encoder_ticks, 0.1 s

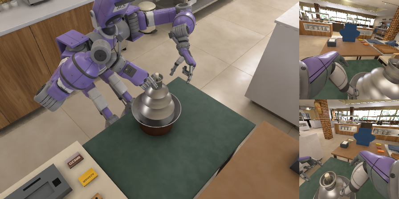R joints 126 60 -51 111 92 -83 64, 513 -164 370, 0 52 -85, 100 -1 -1, 53, tips 15 0 124, 15 94 126, 6 43 74, -10 40 66. L joints 134 54 -86 119 -105 51 -93, 541 45 261, 0 -64 -77, -100 0 0, 53, tips 15 0 125, 15 -93 126, 6 -44 74, -10 -40 66. Torso joints 297. Base. Camera 946 -652 977, -44 51 -74, 77 64 -1
3487,2729,1468,3306,3089,1104,2776,53,15,0,124,15,94,126,6,43,74,-10,40,66,3570,2664,1069,3397,852,2624,985,53,15,0,125,15,-93,126,6,-44,74,-10,-40,66,297,0,0,2048

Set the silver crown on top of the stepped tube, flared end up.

done
